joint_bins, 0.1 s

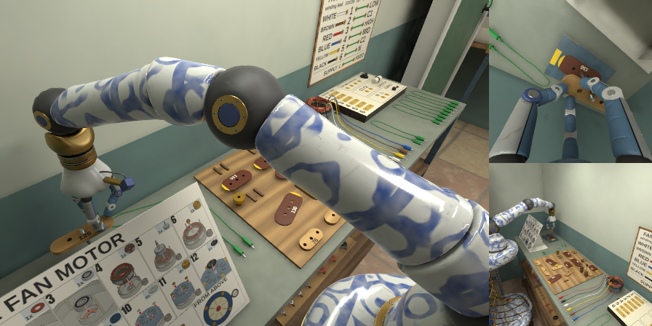R joints -1 63 22 48 -16 70 -65, 686 120 150, 2 8 -100, 15 99 8, 23, tips 0 -13 147, 24 12 151, -17 9 151. Torso joints 584. Base. Camera 211 252 632, 43 -62 -65, -82 -58 0

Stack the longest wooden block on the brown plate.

124 129 125 125 125 131 131 14 128 128 128 128 128 128 128 128 128 128 128 128 128
